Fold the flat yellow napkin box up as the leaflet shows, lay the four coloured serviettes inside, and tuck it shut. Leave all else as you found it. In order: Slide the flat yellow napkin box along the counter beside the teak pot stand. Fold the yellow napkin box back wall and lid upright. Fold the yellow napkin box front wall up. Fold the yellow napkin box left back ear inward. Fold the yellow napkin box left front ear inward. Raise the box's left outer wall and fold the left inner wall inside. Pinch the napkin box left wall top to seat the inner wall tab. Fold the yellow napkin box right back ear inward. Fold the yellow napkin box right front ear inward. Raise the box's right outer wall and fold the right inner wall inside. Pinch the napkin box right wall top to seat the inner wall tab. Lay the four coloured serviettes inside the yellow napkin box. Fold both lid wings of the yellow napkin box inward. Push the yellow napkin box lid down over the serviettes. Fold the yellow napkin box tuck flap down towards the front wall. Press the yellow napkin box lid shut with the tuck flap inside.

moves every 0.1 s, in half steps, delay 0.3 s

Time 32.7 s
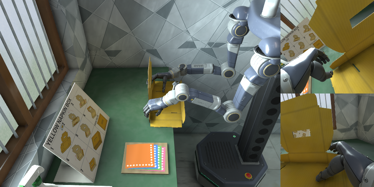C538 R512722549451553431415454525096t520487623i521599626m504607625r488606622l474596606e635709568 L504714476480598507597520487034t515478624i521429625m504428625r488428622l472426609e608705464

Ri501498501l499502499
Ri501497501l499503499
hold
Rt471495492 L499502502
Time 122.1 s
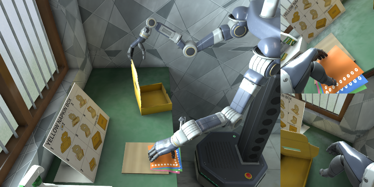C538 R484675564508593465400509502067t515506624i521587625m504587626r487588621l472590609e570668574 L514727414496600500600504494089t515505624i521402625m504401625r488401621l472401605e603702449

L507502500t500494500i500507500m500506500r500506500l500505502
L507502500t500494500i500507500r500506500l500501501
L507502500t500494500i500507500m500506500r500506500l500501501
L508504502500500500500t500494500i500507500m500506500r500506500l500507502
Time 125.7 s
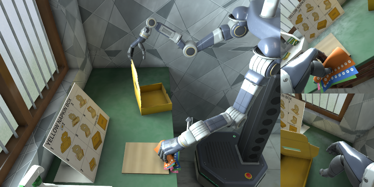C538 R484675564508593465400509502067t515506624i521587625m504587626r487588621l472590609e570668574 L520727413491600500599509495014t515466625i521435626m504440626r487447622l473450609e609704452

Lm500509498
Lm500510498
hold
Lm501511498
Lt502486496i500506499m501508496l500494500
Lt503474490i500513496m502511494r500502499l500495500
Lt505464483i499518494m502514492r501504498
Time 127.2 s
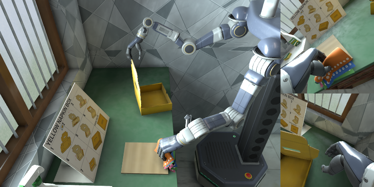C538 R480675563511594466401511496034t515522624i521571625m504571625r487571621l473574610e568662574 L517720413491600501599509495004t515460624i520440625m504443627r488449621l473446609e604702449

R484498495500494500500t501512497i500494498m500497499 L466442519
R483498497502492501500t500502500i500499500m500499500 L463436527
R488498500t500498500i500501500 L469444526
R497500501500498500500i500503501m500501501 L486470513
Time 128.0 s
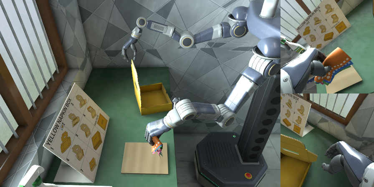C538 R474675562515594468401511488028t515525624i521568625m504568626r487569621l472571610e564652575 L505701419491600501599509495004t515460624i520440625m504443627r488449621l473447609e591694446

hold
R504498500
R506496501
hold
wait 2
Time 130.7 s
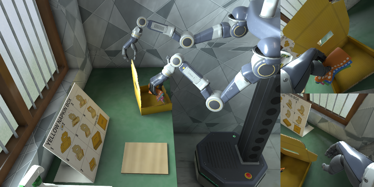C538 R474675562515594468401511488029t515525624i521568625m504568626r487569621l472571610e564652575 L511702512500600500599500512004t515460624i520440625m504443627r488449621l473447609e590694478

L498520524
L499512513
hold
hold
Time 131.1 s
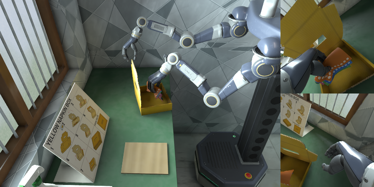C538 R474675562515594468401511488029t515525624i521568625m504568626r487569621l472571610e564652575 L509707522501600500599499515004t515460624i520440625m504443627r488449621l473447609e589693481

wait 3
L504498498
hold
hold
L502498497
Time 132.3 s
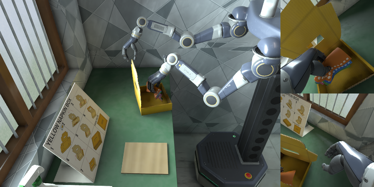C538 R474675562515594468401511488029t515525624i521568625m504568626r487569621l472571610e564652575 L509707522500600500599500515004t515460624i520440625m504443627r488449621l473447609e589693481

L493544500501512503500
L485550498501510503500
L478552494500508500500
L481538493500506500500
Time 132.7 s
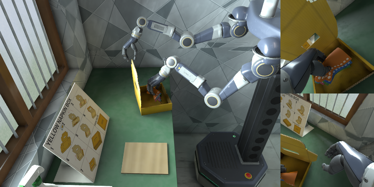C538 R474675562515594468401511488029t515525624i521568625m504568626r487569621l472571610e564652575 L508715523500600500600500509004t515460624i520440625m504443627r488449621l473447609e591695479

L487520495
L493510496
L497506498
hold
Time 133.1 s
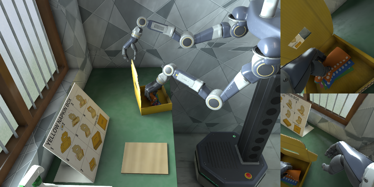C538 R474675562515594468401511488029t515525624i521568625m504568626r487569621l472571610e564652575 L503725522500600500600500503004t515460624i520440625m504443627r488449621l473447609e591696478

hold
hold
L501498498
Lt504472486i500511495m501511494r500499500l499497501
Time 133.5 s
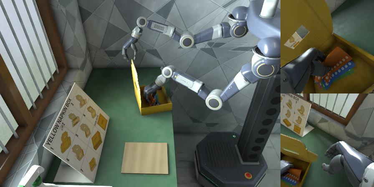C538 R474675562515594468401511488029t515525624i521568625m504568626r487569621l472571610e564652575 L503726522500600500600500503004t515460624i520440625m504443627r488449621l473447609e591695478

Lt501494496i500498499m500496498r499491501l498487502
Lt500520501i501483501m500480499r499474501l499476502
Lt500530501i500479501m500477498r500471500l501475500
Lt500530501i500481501m500480499
Lt500515499i500492500m500491499l501491498
Lt500504500
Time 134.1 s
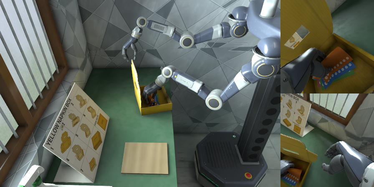C538 R474675562515594468401511488029t515525624i521568625m504568626r487569621l472571610e564652575 L503726522500600500600500503044t515481625i521422625m504423626r487422622l472421611e591695478

Lt500499500
hold
hold
hold
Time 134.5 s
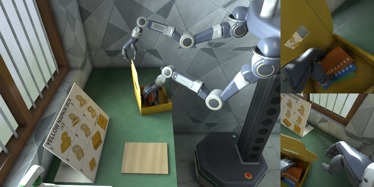C538 R474675562515594468401511488029t515525624i521568625m504568626r487569621l472571610e564652575 L503726522500600500600500503057t515489624i521417625m504417625r488417621l473415609e591695478

hold
L503494499
L503484499
L504474500
L506468501
L508460498e486492496
L512450491
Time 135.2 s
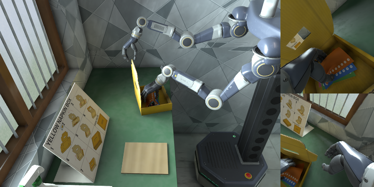C538 R474675562515594468401511488029t515525624i521568625m504568626r487569621l472571610e564652575 L503723522500600500600500503057t515489624i521417625m504417625r488417621l473415609e591695478

L517438482
L522426474
L520440477
L511472488
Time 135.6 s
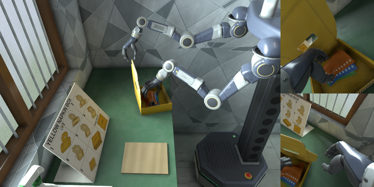C538 R474675562515594468401511488029t515525624i521568625m504568626r487569621l472571610e564652575 L505712520500600500600500503057t515489624i521417625m504417625r488417621l473415609e589694478

hold
hold
hold
hold
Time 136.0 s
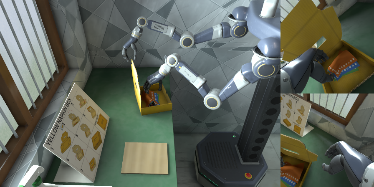C538 R474675562515594468401511488029t515525624i521568625m504568626r487569621l472571610e564652575 L508704517500600500600500503057t515489624i521417625m504417625r488417621l473415609e588693477

L510484459505502499500t500496500i500504500m500504500r500504500l500504500
L515472421513504498500t500488500i500512500m500512500r500512500l500512500
L518466409515504497500t500488500i500512500r500512500l500512500
L516462412515504497500t500499500i500501500m500501500r500505500l500505500
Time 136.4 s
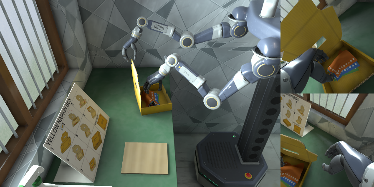C538 R474675562515594468401511488029t515525624i521568625m504568626r487569621l472571610e564652575 L508703514500600501600500502055t515488624i521418625m504418625r488418621l473416609e588694476

L513458417515502497500t500492498i500504499m500502499r500504500l500504500
L509456420516500496500t500498500i500504500m500503500
L497450417517498494500t500497500
L483444414519496495500t500502500i500499500m500501500
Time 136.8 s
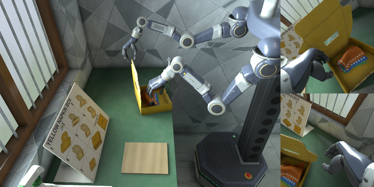C538 R474675562515594468401511488029t515525624i521568625m504568626r487569621l472571610e564652575 L511695495502599514600498500038t515479624i521427625m504426625r488428621l473427609e590696469

L466442423518492497500t501487497i500506498m500503499
L455446437516490496500t500499500i500501500m500502500
L453458461512484495500t500494499i500504500
L454468483506476497500t499505502i500498501m500500501
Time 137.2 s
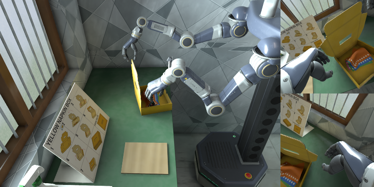C538 R474675562515594468401511488029t515525624i521568625m504568626r487569621l472571610e564652575 L507683478505596527600494503028t515474623i521432625m504430625r488431621l473429609e582690463

L455476497503468495500
L460482502502466497500t500504501
L476490502501478498500i500499500
L493496500500492500500
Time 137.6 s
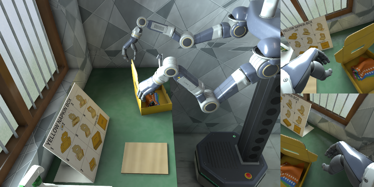C538 R474675562515594468401511488029t515525624i521568625m504568626r487569621l472571610e564652575 L497676473503594535598490519026t515473624i521433625m504432625r488431621l473429609e574681462

hold
hold
hold
hold
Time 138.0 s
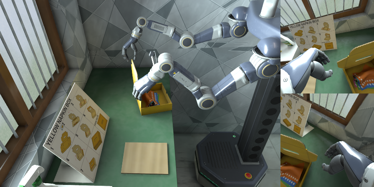C538 R474675562515594468401511488029t515525624i521568625m504568626r487569621l472571610e564652575 L493674473500594535595489529028t515475624i521432625m504432625r488431621l473429609e572679464

hold
L503498502
hold
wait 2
R506508478 L496508519
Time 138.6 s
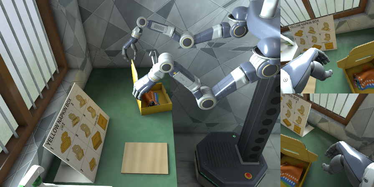C538 R474675562515594468401511488029t515525624i521568625m504568626r487569621l472571610e564652575 L493674473500594535595489529028t515475624i521432625m504432625r488431621l473429609e572680464

R507516456 L489516540
R508518449 L486518548
R507516451 L487518546
R508518449 L489518547
R508516454 L488516544
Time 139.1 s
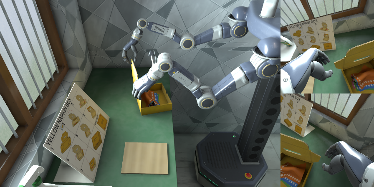C538 R475677556515594468401511488029t515525624i521568625m504568626r487569621l472571610e565656571 L491677479500594535595489529028t515475624i521432625m504432625r488431621l473429609e572680467

R507510472 L494510527
hold
L502498501
hold
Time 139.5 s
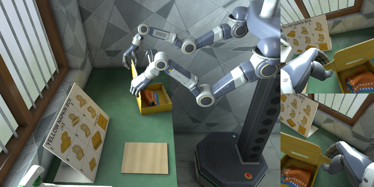C538 R476681545515594468401511488029t515525624i521568625m504568626r487569621l472571610e566660567 L488681489500594535595489529028t515475624i521432625m504432625r488431621l473429609e573680470

Rt500503501i500496500m500495500r500496500l500496500 Lt500496500i500504500m500504500r500504500l500504500
Ri500495500m500494500l500495500 Lt500495500m500505500l500505500
Rt500504501i500495500m500494500r500495500l500495500 Lt500495500i500505500m500505500r500504500l500505500
Rt500505500i500495500m500494500r500495500l500494500 Lt500496500i500505500m500505500r500504500l500505500
Rt500506500i500495500m500494500r500495500l500494500 Lt500496500i500505500m500505500r500504500l500505500
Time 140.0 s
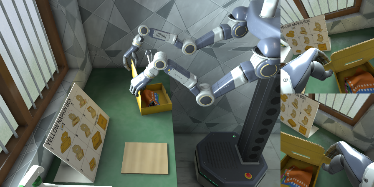C538 R476681545515594468401511488023t515527625i521565626m504565626r487566621l472568610e566660567 L488681489500594535595489529022t515472624i521435625m504435625r488434621l473432609e573680470

Rt500506500i500494500m500494500r500495500l500494500 Lt500496500i500505500m500505500r500504500l500505500
Rt500506500i500494500m500494500r500495500l500494500 Lt500496500i500505500m500505500r500504500l500505500
Rt500506500i500494500m500494500r500495500l500494500 Lt500496500i500505500m500505500r500504500l500505500
Rt500506499i500494499m500495499r500495500l500494500 Lt500496500i500505500m500506500r500504500l500505500
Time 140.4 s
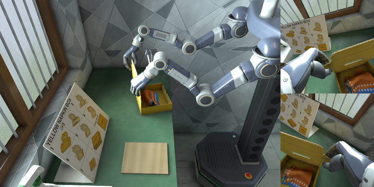C538 R476681545515594468401511488008t515534625i521558626m504557626r487559621l472560610e566660567 L488681489500594535595489529010t515466624i521442625m504442626r488439621l473439609e573680470

Rt500503499m500498499r500494500l500495500 Lt500495500i500505500m500506500r500504500l500505500
Rt500508497i500497499m500497498r500492500l500495499 Lt500497500i500504500m500501499r500504500
Rt501516494i500495497m500495497r501498499 Lt500493497i500503498m500502498r500508500l500505500
Rt502521492i499492496m500494497r501497499 Lt501486494i499505497m500504497
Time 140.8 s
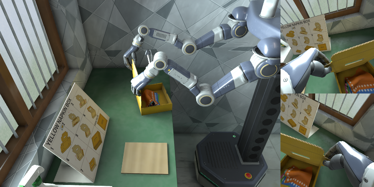C538 R476681545515594468401511488001t515537625i521552625m504553626r487554622l472553610e566660567 L488681489500594535595489529002t515463625i521447626m504446626r488444621l472445609e573680470

Rr501497499 Lt502481492i499508496m501506497r500503499
Rt502518493r500497499 Lm501504498r500503498
Lm500504498
Rr500497498
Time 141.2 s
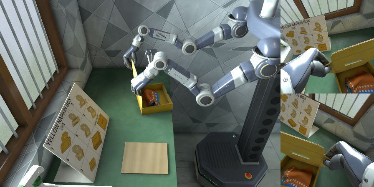C538 R476681545515594468401511488000t515539624i521552624m504552625r488552622l472550609e566660567 L488681489500594535595489528000t515461624i521448625m504447625r487448622l472450609e573680470

hold
Lr501503499
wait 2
R513498501501510498500 L510498503501490498500
R523498500502522497500 L519498507500480496500
R526498499500532496500 L523498509502470497500
R523498500498538496500 L522500510503462499500
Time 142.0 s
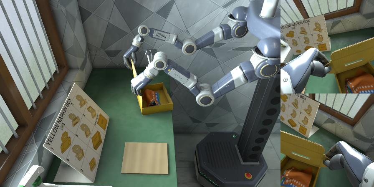C538 R476681545514594468401511489000t515539624i520552624m504552625r487552622l472550609e567661567 L488681489500594535595489529000t515461624i521448625m503447625r487448622l473450609e573680471

R522500499497544498500 L522500510503456499500
R523502497497550498500 L520500509504450500500
R523502497494552499500 L522500510506448501500t502483494r501506497
R525502496491552499500 L522502510508448502500
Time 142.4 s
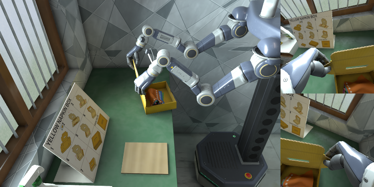C538 R481681546508593465402514514000t514539624i520552624m503553625r487553622l472550609e571670564 L492681490493593536585487552000t515461624i521449625m503447625r487446622l473450609e576683474

R526504494490552501500 L522504510510448503500
R526506494487550502500 L524506511510448506500m501504499r501504498
R526508494483550502500 L525508512514448508500
R526510494480550502500 L525512512517448510500
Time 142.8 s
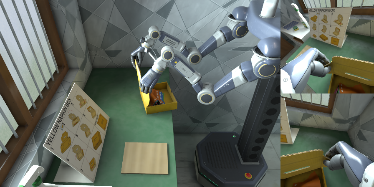C538 R485681547493591460415515550000t515539624i520552624m503553625r487553622l472550609e576677561 L496681491478591534559485579000t514462624i521449625m503447625r487447622l473450609e578684480

R526514494477548503500 L525514512518450513500t502482493m500503499r500502499
R529516494476546505500 L525516512519454515500
R529518494476542505500m501496499r501498499 L525520512519458515500
R531522495475538507500 L525522512519462515500
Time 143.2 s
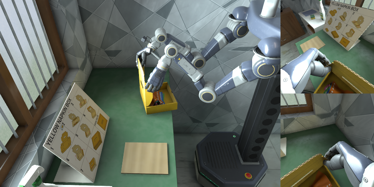C538 R489681547474585455438521576000t515539624i520552624m504552625r487552621l472550609e581683557 L500681493459585531527478594000t515462624i521449625m504448625r488448621l473450609e583687485

R533526496473532510500 L528526511519468520500
R534532497473526515500t501519493i500494498r500498499 L532532512520472525500i500506498r501502499
R534538497475522520500 L532536512515478530500
R534540497477516524500 L532538512508482530500
